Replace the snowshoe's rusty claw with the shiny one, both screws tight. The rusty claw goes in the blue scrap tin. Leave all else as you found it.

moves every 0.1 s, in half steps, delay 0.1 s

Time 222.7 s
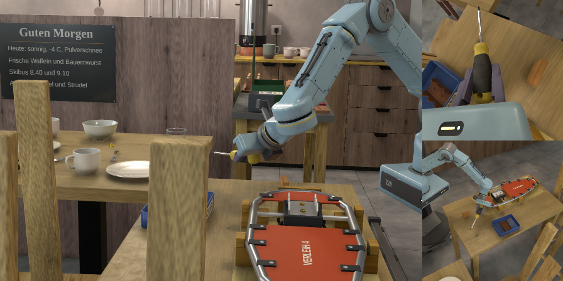C512 R526583602463565566587499550031e591498612

R550412406453546456500
R551416400440536451500
R548418397427520454500
R545420395418506463500
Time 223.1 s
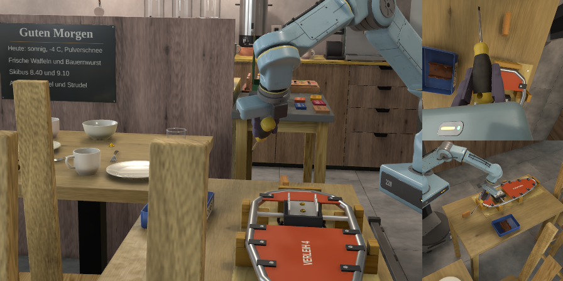C512 R538561579511593534594479526031e591496617

R542428396413496476500e491472570
R541436393412492487500e497468572
R541446393419492497500e504472558
R538462398434494502500
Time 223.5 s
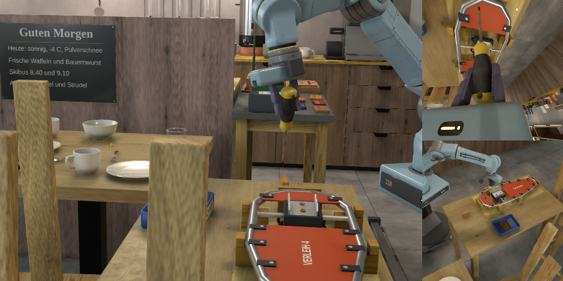C512 R548547556523594475590489542031e591490630

R530496419455496504500
R524526440474498502500
R514534464488500501500
R506526483
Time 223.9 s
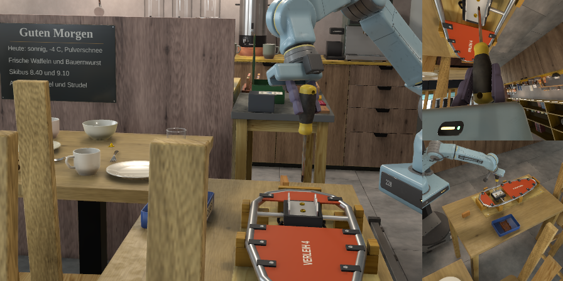C512 R553548543523586455589500545031e590489632

R503514495
hold
hold
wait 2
R500506504
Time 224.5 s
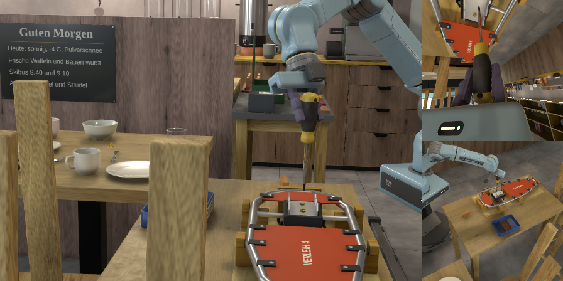C512 R554551542522586454589501545031e589491631

R498512508
R496518512
R497520510
R500518504
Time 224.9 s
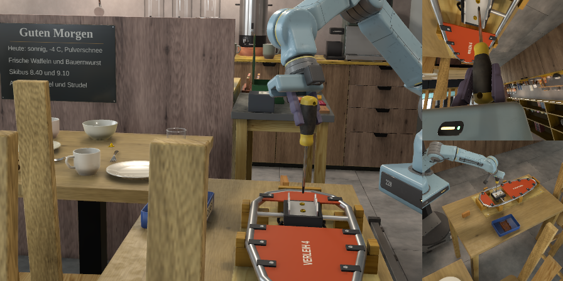C512 R554553543522586454589501545031e589491632

R501514498
hold
R501502498
hold
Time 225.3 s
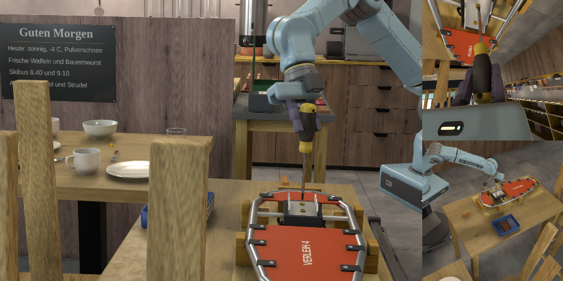C512 R554556544522586454589501545031e588491632

hold
hold
R501504498
R500508496
R501510494
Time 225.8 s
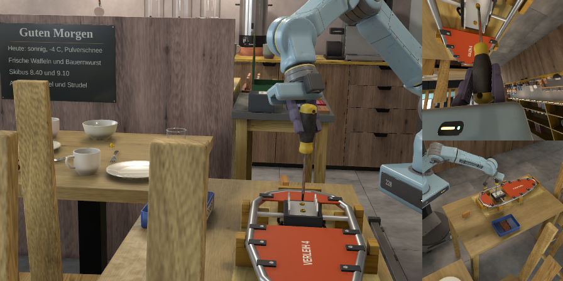C512 R554557543522586454589501545031e588492632

R500508496
R499498502
hold
hold
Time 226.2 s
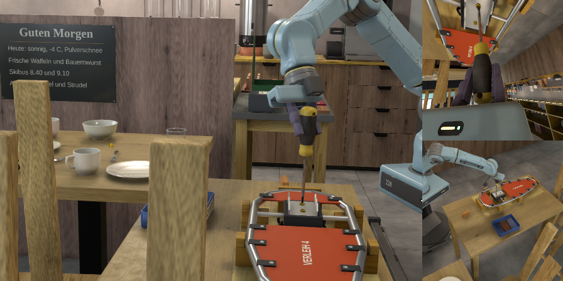C512 R554557543522586454589501545031e588492631

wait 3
R500502500
R498506499
R499510497500506500500
R498512499500520500500
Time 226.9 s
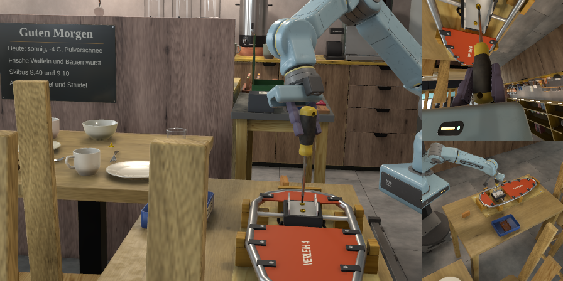C512 R554558543522586454589501545031e587492631

R498512499500532500500
R497512496503538499500
R498512495504538500500
R498512495504538500500
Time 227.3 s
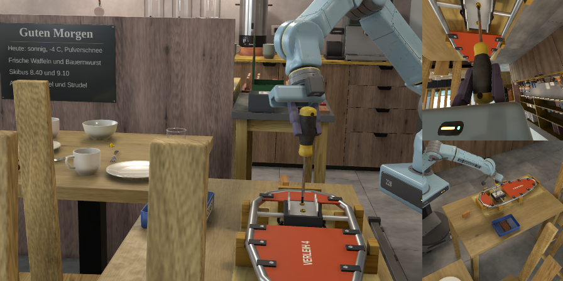C512 R554558542512585449597501526031e591488632

R497512496503538499500
R497512496503538499500
R496512498503538499500
R493512496504540497500
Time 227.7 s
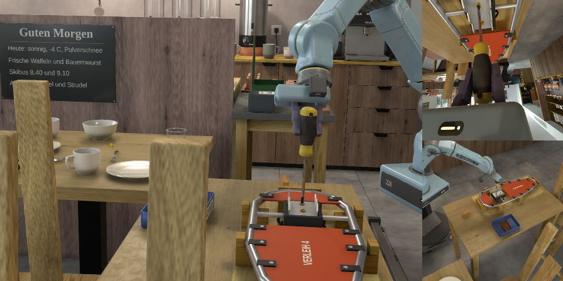C512 R553558541496585448600502495031e600482629

R493510496504538497500
R496510498503538499500
R496510498503538499500
R494510499502538496500
